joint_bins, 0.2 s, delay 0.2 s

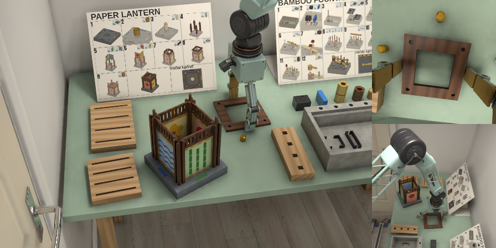R joints 58 46 112 0 21 -63, 412 -604 9, 0 0 -100, 9 -100 0, 160. Torso joints 147. Base. Camera 774 563 1019, -11 -74 -66, -99 16 -1

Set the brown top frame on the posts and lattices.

128 126 128 128 129 128 200 128 128 128 128
